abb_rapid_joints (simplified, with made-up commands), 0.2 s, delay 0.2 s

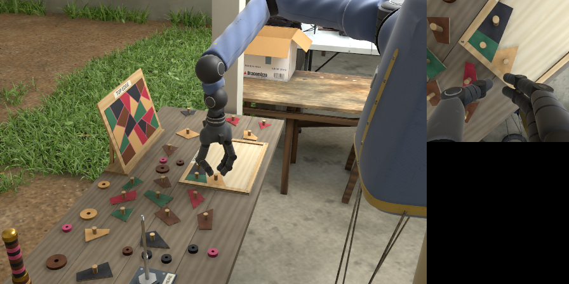R joints 88 51 -110 122 -73 -13 -53, 586 -273 85, 0 -1 -100, -84 -54 1, 19, tips 0 -21 177, 15 20 178, -15 20 178. Torso joints 831. Base. Camera 358 1130 966, 15 -87 -48, -99 -17 0
MoveAbsJ [87.9,50.7,-110.2,121.8,-72.6,-12.7,-53.4], v10, fine, tool0;
g_MoveTo 18.9;
Set_thumb [0.0,-21.2,176.7];
Set_index [15.2,20.1,178.1];
Set_middle [-15.2,20.1,178.5];
Set_torso [831.2];
Set_base [0.0,0.0,0.0];

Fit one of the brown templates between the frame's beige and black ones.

MoveAbsJ [88.1,38.6,-111.4,123.8,-72.8,-14.0,-85.2], v300, fine, tool0;
g_MoveTo 19.3;
Set_thumb [0.0,-20.9,176.9];
Set_index [15.2,20.2,178.1];
Set_middle [-15.2,20.3,178.5];
Set_torso [832.8];
Set_base [0.0,-0.1,0.0];
